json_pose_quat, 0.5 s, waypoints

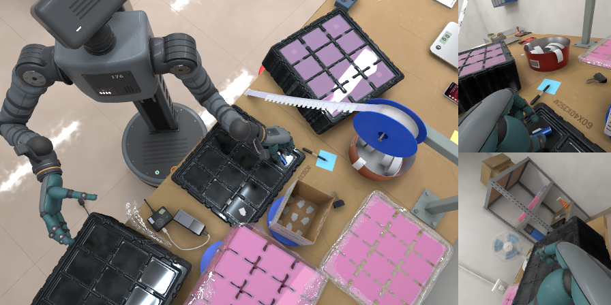R 464 -87 272, 54 84 -3, 84 -54 -5, 96, tips 15 -12 123, 21 106 124, 4 106 125, -13 107 122, -28 104 102. L 291 475 42, 37 22 -90, 39 -92 -6, 10, tips 15 -28 125, 16 -64 125, 7 -43 74, -10 -40 66, -22 -39 59. Camera 583 264 1116, -28 3 -96, 10 100 0
{"right": {"position": [0.464, -0.087, 0.272], "rotation": [0.351, -0.639, -0.329, -0.599], "gripper": 0.096, "thumb": [0.015, -0.012, 0.123], "index": [0.021, 0.106, 0.124], "middle": [0.004, 0.106, 0.125], "ring": [-0.013, 0.107, 0.122], "little": [-0.028, 0.104, 0.102]}, "left": {"position": [0.291, 0.475, 0.042], "rotation": [0.075, -0.956, -0.190, -0.210], "gripper": 0.010, "thumb": [0.015, -0.028, 0.125], "index": [0.016, -0.064, 0.125], "middle": [0.007, -0.043, 0.074], "ring": [-0.010, -0.040, 0.066], "little": [-0.022, -0.039, 0.059]}}

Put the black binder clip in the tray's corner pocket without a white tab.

{"left": {"position": [0.336, 0.504, 0.067], "rotation": [0.112, -0.971, -0.029, -0.208], "gripper": 0.029, "thumb": [0.015, -0.016, 0.125], "index": [0.015, -0.078, 0.125], "ring": [-0.010, -0.041, 0.065]}}
